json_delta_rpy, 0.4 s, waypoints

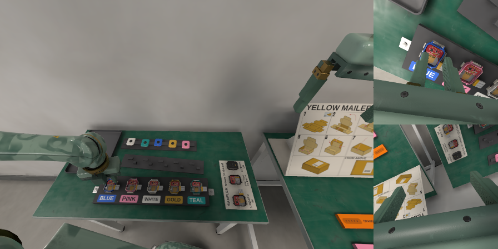R 410 -212 399, 0 0 -100, 0 100 0, 110. L 287 340 54, -2 10 -100, 43 -90 -10, 25. Base. Camera 147 18 583, 66 15 -74, 22 -98 0

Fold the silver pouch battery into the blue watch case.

{"right": {"position": {"x": -0.2, "y": -0.3, "z": -0.1}}, "left": {"position": {"x": -1.8, "y": -23.6, "z": 2.5}, "rotation": {"roll": 14.7, "pitch": -10.4, "yaw": 39.8}}, "base": {"forward": -0.1, "left": 0.2, "turn_left": 0.0}}
